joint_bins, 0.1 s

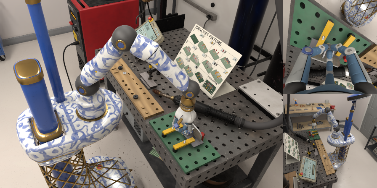R joints 51 30 7 103 -4 49 -131, 383 -326 115, 0 2 -100, 3 100 2, 9, tips 0 -14 146, 9 6 146, -11 5 147. Torso joints 570. Base. Camera -161 -922 1031, 36 66 -66, 88 -47 0

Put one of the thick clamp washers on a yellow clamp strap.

129 132 128 125 128 127 126 1 128 128 128 128 128 128 128 128 128 128 128 128 128
